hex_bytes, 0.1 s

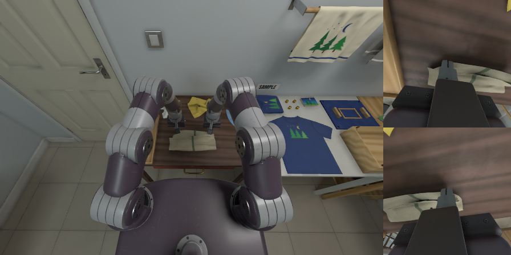R 111 781 475, 1 100 0, 100 -1 -3, 2. L -85 781 481, 1 100 2, 100 -1 -2, 2. Base. Head 0 57. Camera 1618, 0 84 54, 100 0 0

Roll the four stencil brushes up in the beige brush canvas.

7DB7FD7C4800800800FFF7DD8057BA800800800FFF800800800800800
